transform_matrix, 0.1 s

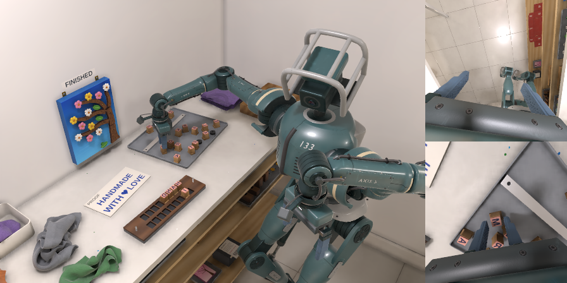R 362 -566 853, 0 0 -100, -9 -100 0, 33. L 369 348 1164, 0 0 -100, 0 -100 0, 110. Base. Camera 866 832 1927, -38 -71 -59, -88 48 -1
right matrix: 0.996 -0.090 0.003 0.362 -0.090 -0.996 0.000 -0.566 0.003 -0.001 -1.000 0.853; gripper: 0.033
left matrix: 1.000 0.001 0.001 0.369 0.001 -1.000 -0.001 0.348 0.001 0.001 -1.000 1.164; gripper: 0.110
base: 0.000 0.000 0.000

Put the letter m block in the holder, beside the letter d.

right matrix: 0.996 -0.090 0.004 0.362 -0.090 -0.996 0.000 -0.566 0.004 -0.001 -1.000 0.836
